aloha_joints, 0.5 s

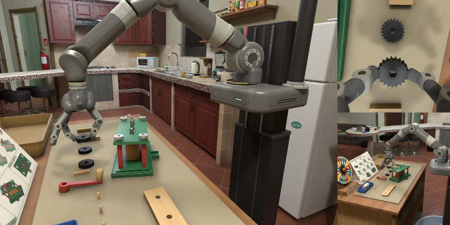R joints 16 50 -1 80 -14 57 -25, 682 -187 112, 1 0 -100, 99 -14 1, 44, tips 0 -36 175, 30 98 174, 0 31 177, -30 99 175. Torso joints 853. Base. Camera 754 645 412, -46 -85 -26, -88 47 0
[0.286, 0.879, -0.012, 1.402, -0.252, 0.998, -0.432, 0.29, 0.000, -0.036, 0.175, 0.030, 0.098, 0.174, 0.000, 0.031, 0.177, -0.030, 0.099, 0.175, 0.853, 0.000, 0.000, 0.000]

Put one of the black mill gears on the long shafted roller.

[0.255, 0.648, -0.049, 1.531, -0.271, 1.133, -0.377, 0.19, 0.000, -0.008, 0.165, 0.030, 0.094, 0.176, 0.000, -0.009, 0.160, -0.030, 0.097, 0.176, 0.853, 0.000, 0.000, 0.000]
